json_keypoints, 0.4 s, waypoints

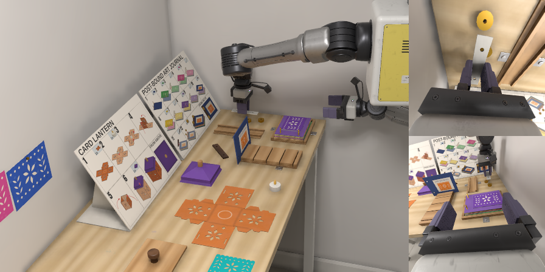R 324 251 951, 21 98 -6, 98 -21 0, 94. L 455 586 870, 1 1 -100, -97 22 0, 21. Base. Camera -1720 342 1937, 86 16 -47, 15 -99 -6
{"right": {"points": [298.2, 133.9, 958.2, 268.0, 263.1, 950.4, 379.4, 238.8, 950.9]}, "left": {"points": [454.5, 584.3, 989.7, 435.3, 590.3, 869.7, 475.0, 581.2, 869.8]}, "base": [0.0, 0.0, 0.000]}

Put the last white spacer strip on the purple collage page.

{"right": {"points": [297.8, 133.6, 958.0, 267.7, 262.8, 950.2, 379.1, 238.4, 950.7]}, "left": {"points": [367.4, 460.9, 1011.5, 357.3, 463.6, 891.5, 377.6, 459.2, 891.5]}}
